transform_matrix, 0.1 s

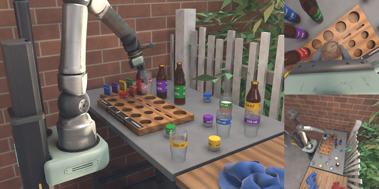R 439 148 153, 30 -17 -94, -50 -86 0, 55. Base. Camera -235 -1000 522, 47 83 -32, 86 -50 -3
matrix: 0.810 -0.503 0.302 0.439 -0.472 -0.865 -0.174 0.148 0.348 -0.001 -0.937 0.153; gripper: 0.055
base: 0.000 0.000 0.000

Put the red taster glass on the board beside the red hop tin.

matrix: 0.812 -0.503 0.297 0.396 -0.472 -0.864 -0.173 0.182 0.343 0.000 -0.939 0.151; gripper: 0.051
